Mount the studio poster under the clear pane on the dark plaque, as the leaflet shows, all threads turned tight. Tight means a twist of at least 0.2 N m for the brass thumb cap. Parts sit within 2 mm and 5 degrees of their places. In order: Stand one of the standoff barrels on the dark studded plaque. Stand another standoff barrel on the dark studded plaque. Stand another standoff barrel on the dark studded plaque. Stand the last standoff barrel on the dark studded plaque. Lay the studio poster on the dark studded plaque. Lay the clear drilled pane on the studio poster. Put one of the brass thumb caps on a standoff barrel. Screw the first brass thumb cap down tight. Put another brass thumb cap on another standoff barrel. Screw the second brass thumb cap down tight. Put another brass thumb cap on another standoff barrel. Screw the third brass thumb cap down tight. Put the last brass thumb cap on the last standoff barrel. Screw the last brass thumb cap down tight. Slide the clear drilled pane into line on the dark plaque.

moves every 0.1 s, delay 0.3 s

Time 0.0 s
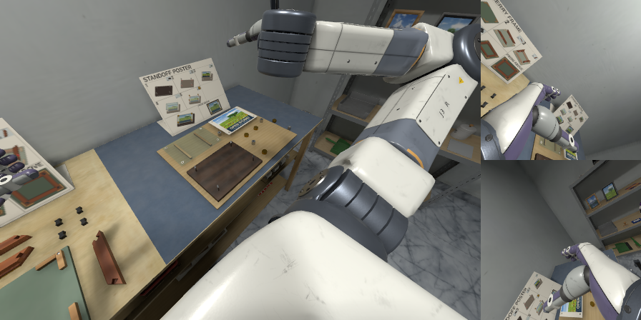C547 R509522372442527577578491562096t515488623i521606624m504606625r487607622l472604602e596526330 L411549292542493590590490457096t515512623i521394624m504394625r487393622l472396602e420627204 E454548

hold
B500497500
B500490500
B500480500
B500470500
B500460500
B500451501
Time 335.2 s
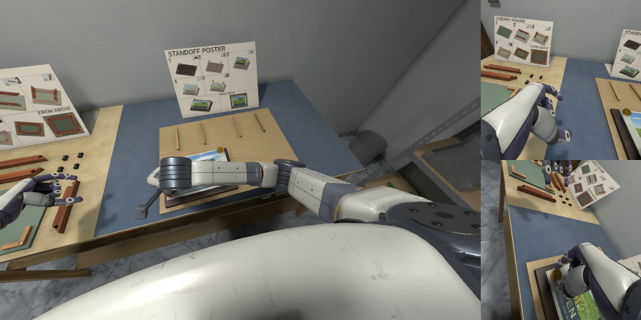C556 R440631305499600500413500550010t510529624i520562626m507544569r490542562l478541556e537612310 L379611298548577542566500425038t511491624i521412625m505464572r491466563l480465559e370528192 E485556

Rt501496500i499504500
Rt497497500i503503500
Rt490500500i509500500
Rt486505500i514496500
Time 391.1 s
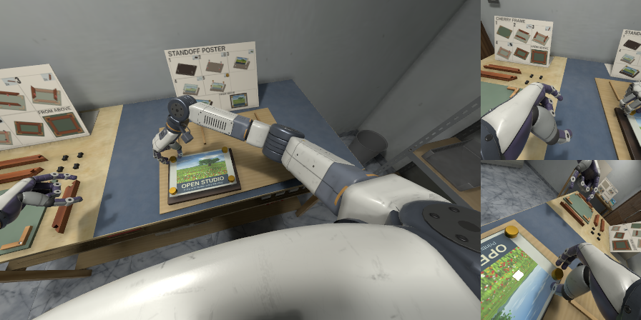C556 R434632340500600500408500461028t515525625i524568626m506568625r490540566l479539559e531591325 L379611298548577542566500425038t511491624i521412625m505464572r491466563l480465559e370528192 E485556

Rt502521493i498491496m500494496r500501498l500501498
Rt504531488i497486494m500489494r500500497l501500497
Rt504534486i497484494m500487494
Rt504533486i497483494m500486494r500500497l501501497
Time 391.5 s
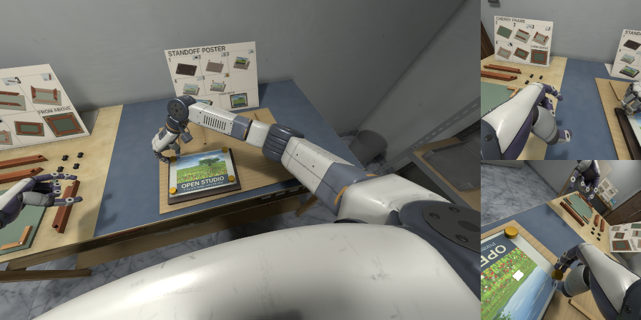C556 R434632340500600500408500461019t514528625i524562626m506563625r490540566l479539559e531591325 L379611298548577542566500425038t511491624i521412625m505464572r491466563l480465559e370528192 E485556

Rr500500497l500500498
Rl500500498
Rr500500497l500500498
R500500499500503500500
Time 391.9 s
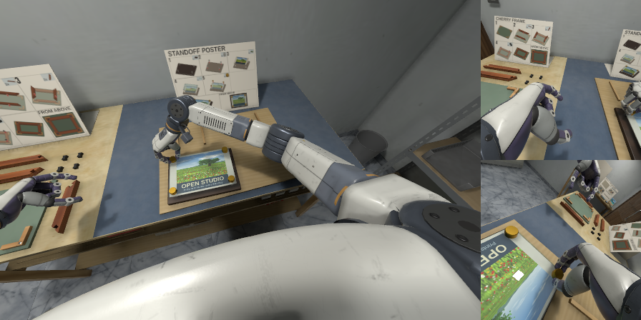C556 R434632340500600500408500461017t515530624i523562626m506562625r490540562l479540556e531591324 L379611298548577542566500425038t511491624i521412625m505464572r491466563l480465559e369528192 E485556

R500500499500509500500t503531487i498484494m499487494r500501497l500501498
R500500499500514500500
R499500500500516500500t504530488i498485495l500501498
R499500500500516500500t505529488i497486495m499487494r499501498
R499500500500516500500t507529489l500501499
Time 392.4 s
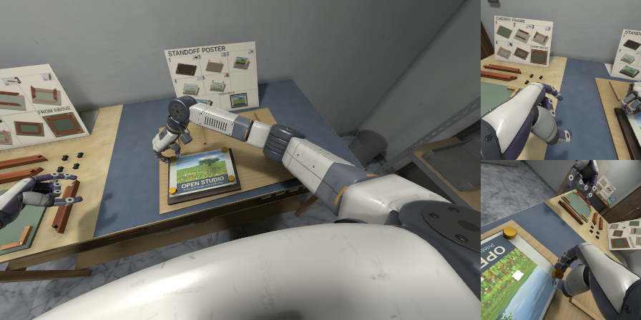C556 R434632340500600500406500466017t514530624i524561626m507562625r490540559l479540553e532592324 L379611298548577542566500425038t511491624i521412625m505464572r491466563l480465559e370528192 E485556

R499500500500513500500t508528490i497488496m499488495
R499500501500508500500t509527490r500502499
Rt510527490i497489496
Rt511526491i497490496m499488495
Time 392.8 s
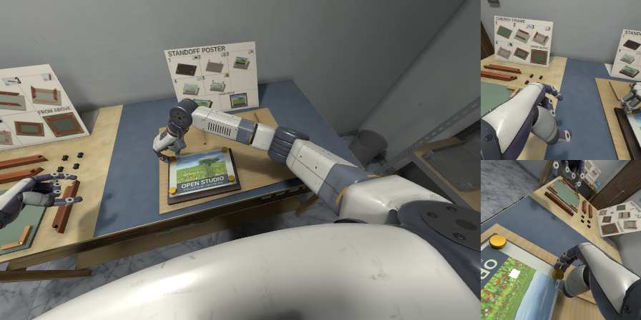C556 R434632340500600500401500487016t511531624i524560625m506563625r490541556l478541551e535594324 L379611298548577542566500425038t511491624i521412625m505464572r491466563l480465559e369528192 E485556

Rt511525491m499489495
Rt512525491
hold
Rt513526490
R499500501501502500500
R499500501501504500500t513527490i498489496m500488495
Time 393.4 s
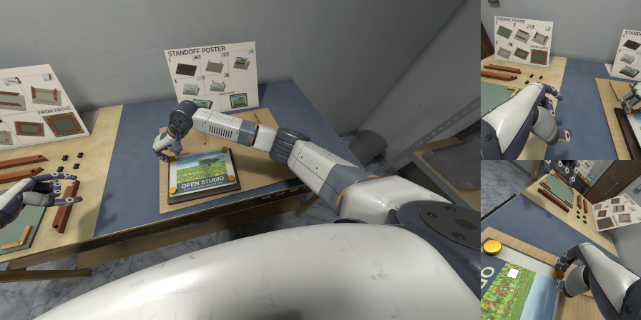C556 R434632340500600499400500493016t510530624i524560625m506563625r490543556l478541551e536594324 L379611298548577542566500425038t511491624i521412625m505464572r491466563l480465559e369528192 E485556

hold
R500500501500502500500t513528489i498488496
hold
hold
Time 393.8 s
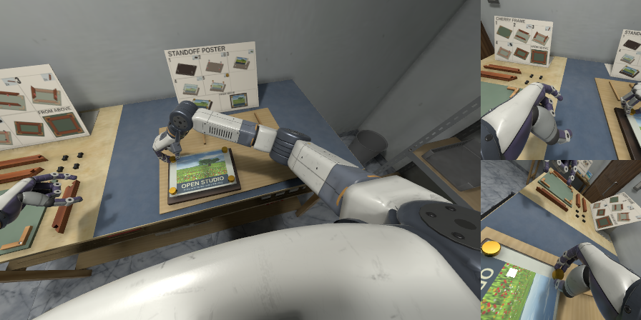C556 R434632340500600500400500496016t511530624i524560625m506563625r490543556l478541551e536595324 L379611298548577542566500425038t511491624i521412625m505464572r491466563l480465559e369528192 E485556

R499500501500503500500t514527489
R499500501500505500500
hold
hold
hold
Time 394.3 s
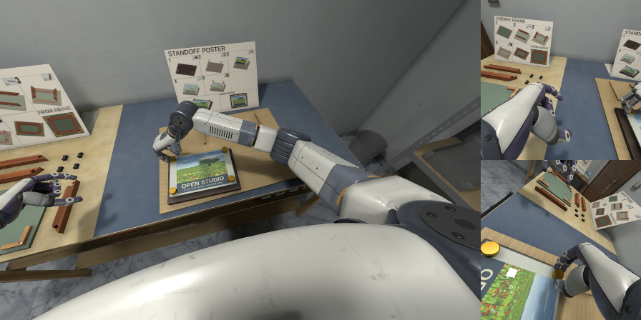C556 R434632340500600500400500497016t512530624i525560625m507563625r490543556l478541551e537595324 L379611298548577542566500425038t511491624i521412625m505464572r491466563l480465559e370528192 E485556

R500500500500494500500t507514496i498494498m499494497
R500500500500487500500t500501500i500500501m500499500
R499500500500483500500t500498500i500502500m500502500
R500498500500484500500t500496500i500504500m500504500
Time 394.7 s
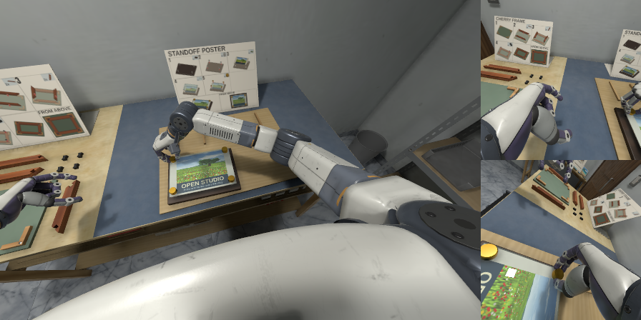C556 R434632340500600500400500500016t512530624i525560625m507563625r490543556l478541551e537595324 L379611298548577542566500425038t511491624i521412625m505464572r491466563l480465559e369528192 E485556

R503489499t501491500i500512499m500511500r500499502l500499501
R508480497500498500500t502490499i499513499m500511500r500496503l501497503e508490507
R525481492500505500500t502494500i499509500m500506500r500499505l501498505
R542488485500510499500i499503500r500499504l500499503
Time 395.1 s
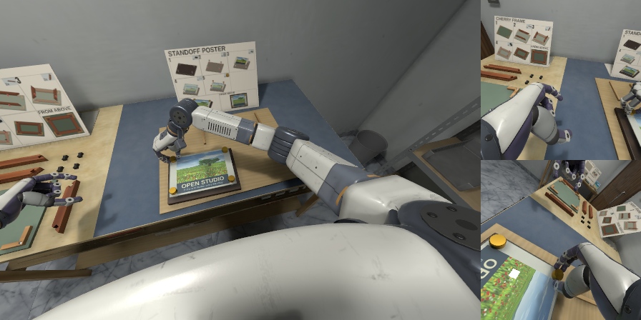C556 R434632340500600500402500480022t512527624i525562626m506565625r490543556l478541551e535593324 L379611298548577542566500425038t511491624i521412625m505464572r491466563l480465559e370528192 E485556

R555496481500514499500t501501500r500501505l500500502
R556498480500516500500t501501500i500499500r500499505l500501503
R557500479499518500500
R556500479499518500500r500500502l500501503
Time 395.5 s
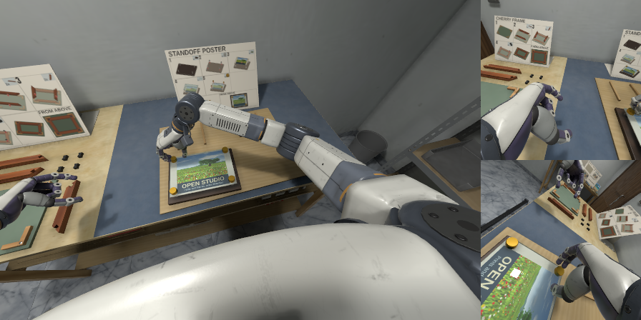C556 R443626337500600500401500484040t514519624i524574625m506574625r490541560l479539555e545593327 L380611298549576542566500425038t511491624i521412625m505464572r491466563l480465559e370528192 E485556

R556500479499518499500r500500501l500500502
R556501479500516499500
R553501480500512500500
R547501483500508500500l501499500
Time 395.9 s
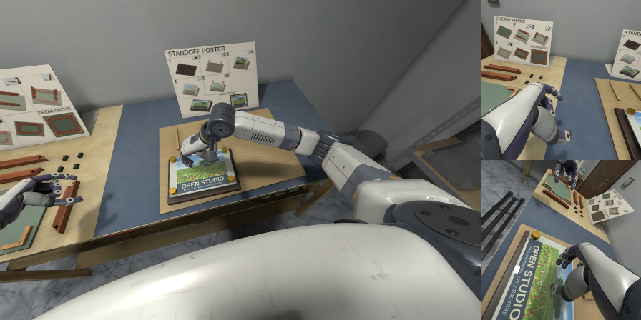C556 R465625329499600500400499507039t515520624i524573625m506574625r490540565l478540558e569597323 L379611298549576542566500425038t511491624i521412625m505464572r491466563l480465559e369528192 E485556

R535502488499504499500
R523503492
R511505496
R504505498
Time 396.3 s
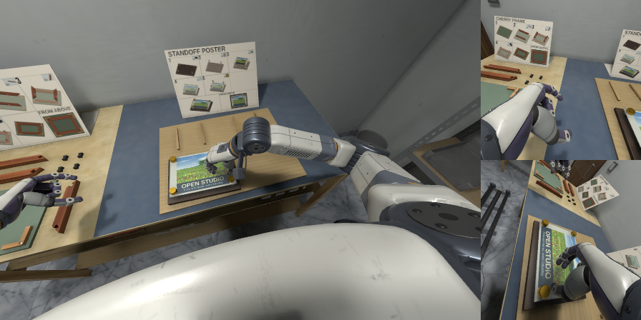C556 R486625321499600501403499525039t515520624i524573625m506574625r490540566l478540559e590597315 L379611298548576542566500425038t511491624i521412625m505464572r491466563l480465559e369528192 E485556

hold
R500501500
hold
hold
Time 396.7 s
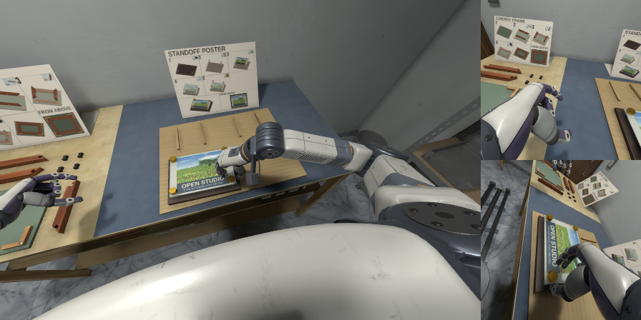C556 R492627319500600500403500526039t515520624i524573625m506574625r490540566l479539559e597596311 L379611298548577542566500425038t511491624i521412625m505464572r491466563l480465559e369528192 E485556

hold
R500502500500494500500
R500504500500488500500
R500506500500480500500
R500506500500476500500
R500506500500475501500
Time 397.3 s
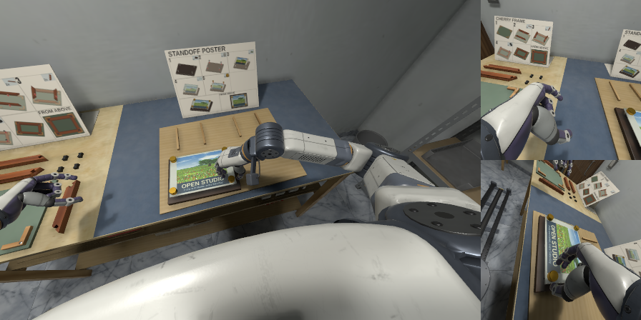C556 R492627318500600500403500524039t515520624i524573625m506574625r490540566l479539559e597596311 L379611298548577542566500425038t511491624i521412625m505464572r491466563l480465559e369528192 E485556

R500506500500477501500
R500506500500483500500
R500506500500490500500
R500505500500496500500
